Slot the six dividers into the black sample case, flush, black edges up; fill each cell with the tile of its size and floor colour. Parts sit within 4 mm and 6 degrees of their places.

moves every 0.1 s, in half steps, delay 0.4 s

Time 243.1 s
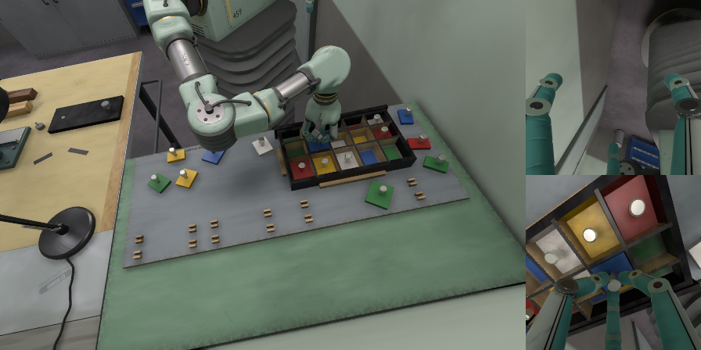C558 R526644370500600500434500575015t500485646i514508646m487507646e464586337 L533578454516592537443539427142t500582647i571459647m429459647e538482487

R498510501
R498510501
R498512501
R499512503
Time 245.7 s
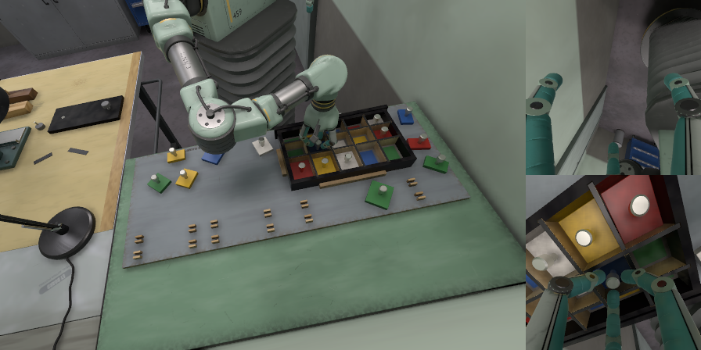C558 R524646370501600500434501575027t500478646i518511647m482511647e462587337 L533578454516592537443539427142t500582647i571459647m429459647e538482487

R365496459499492503500
R366496461499492503500
R367498463498492501500
R369498464500492500500
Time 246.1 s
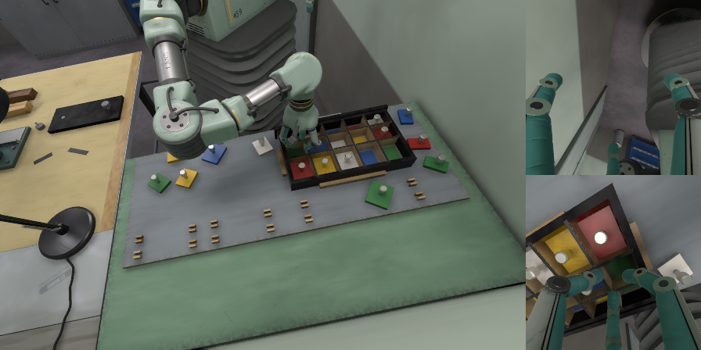C558 R505642364501600500431501572030t500476646i520512647m480511647e443584331 L533578454516592537443539427142t500582647i571459647m429459647e538482487

R367498465501492502500
R367496465501492502500
R365496466500492500500
R365496469500492500500
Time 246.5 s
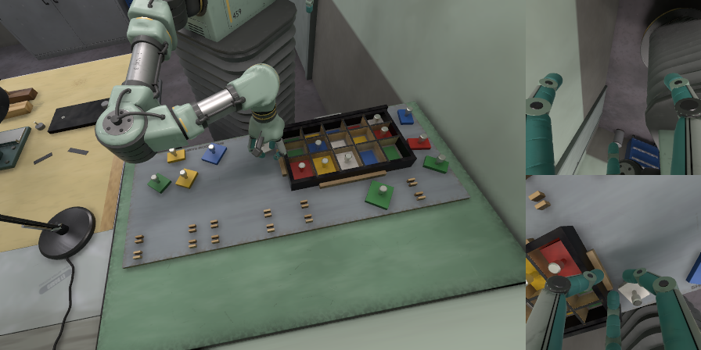C558 R483643357501600499427501569031t500476646i520512647m480512647e418580330 L533578454516592537443539427142t500582647i571459647m429459647e538482487

R364496472498492501500
R365496476498492501500
R364496479498490501500
R364496482500492500500
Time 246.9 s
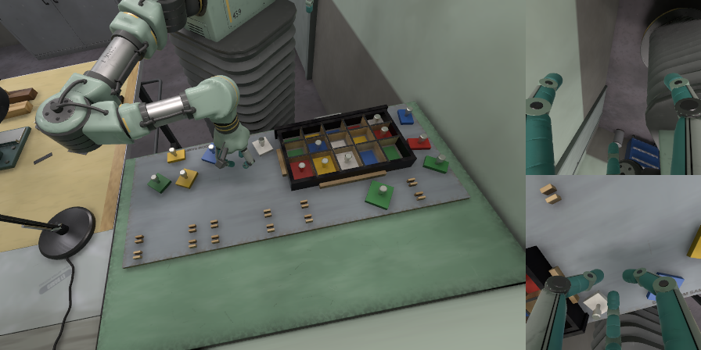C558 R460642351501600500424501565031t500476646i520512647m480512647e392573337 L533578454516592537443539427142t500582647i571459647m429459647e538482487

R363496488501492502500
R362496493500492500500e403436606
R361498503500492500500
R363498509500492500500
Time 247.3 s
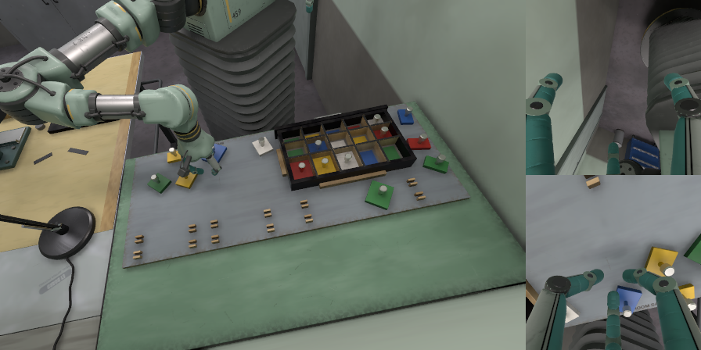C558 R437642347500600500421501561031t500476646i520512647m480512647e370563350 L533578454516592537443539427142t500582647i571459647m429459647e538482487

R367500514500492500500
R384506514498492501500
R410514511498492501500e473472560
R442516508e483492536
